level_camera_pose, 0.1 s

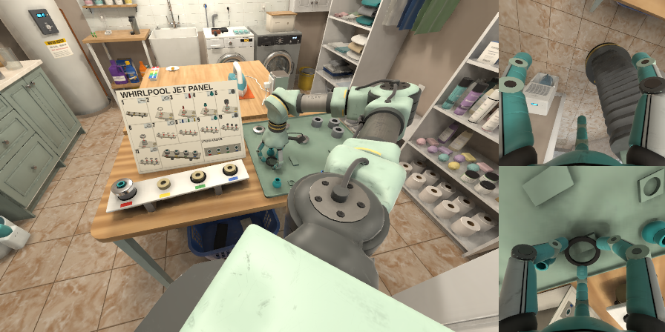R 92 525 554, 0 100 0, -66 -1 -75, 47, tips 0 -31 146, 27 16 146, -28 17 146. L -440 295 75, 0 100 0, 51 0 86, 142, tips 0 82 147, 71 -41 147, -71 -41 147. Base. Head -59 45. Camera 556, 0 71 70, 100 0 0
R523631388500600500434499425047t500500500i500500500m500500500 L390574269500600500551500586142t500500500i500500500m500500500 B500500500 E500500

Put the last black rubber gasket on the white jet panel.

R518620386500600500434499425032t500513496i485490494m516491494
